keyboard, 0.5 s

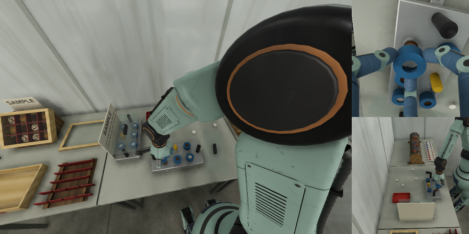R -64 584 245, 0 100 -1, 17 1 99, 35, tips 0 -27 146, 22 12 145, -22 13 146. Base. Camera 1519, 0 76 66, 100 0 0

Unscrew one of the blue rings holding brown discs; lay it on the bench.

> a91 f23 s64 x15
